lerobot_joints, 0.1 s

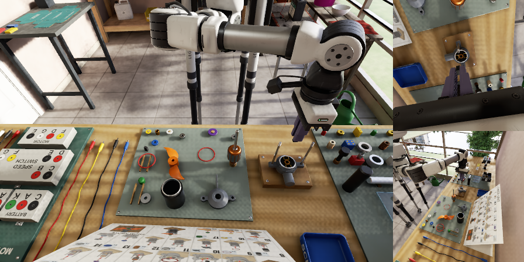R joints 30 106 -85 97 -74 93 -23, 724 176 189, 0 0 -100, -100 -1 0, 7. Torso joints 607. Base. Camera 1071 -28 582, -67 -9 -74, -7 100 -6
{"j1.pos": 30.2, "j2.pos": 105.9, "j3.pos": -84.9, "j4.pos": 96.6, "j5.pos": -73.5, "j6.pos": 93.2, "j7.pos": -22.7, "grip.pos": 6, "t1.pos": 607.3, "forward.pos": 0.0, "left.pos": 0.0, "turn_left.pos": 0.0}

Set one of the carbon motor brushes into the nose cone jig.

{"j1.pos": 28.5, "j2.pos": 102.2, "j3.pos": -89.1, "j4.pos": 97.1, "j5.pos": -77.8, "j6.pos": 89.0, "j7.pos": -21.9, "grip.pos": 4, "t1.pos": 607.3, "forward.pos": 0.0, "left.pos": -0.2, "turn_left.pos": 0.0}
